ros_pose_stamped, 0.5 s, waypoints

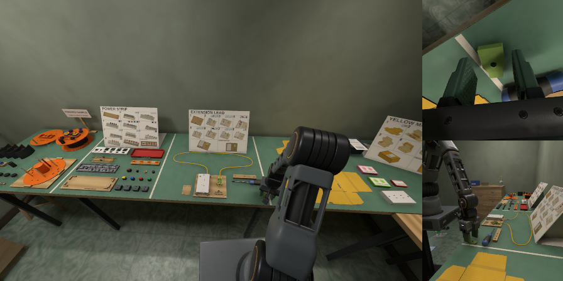R 389 -158 33, 0 0 -100, 43 90 0, 46. Base. Camera 24 162 745, 75 -4 -66, -6 -100 0
pose: {position: {x: 0.3893, y: -0.1578, z: 0.0331}, orientation: {x: -0.223, y: -0.975, z: -0.002, w: 0.003}}
gripper: {position: 0.0460}
base: {forward: 0.0000, left: 0.0000, turn_left: 0.000}

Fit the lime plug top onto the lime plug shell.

pose: {position: {x: 0.3867, y: -0.1571, z: 0.0145}, orientation: {x: -0.224, y: -0.974, z: -0.001, w: 0.002}}
gripper: {position: 0.0210}
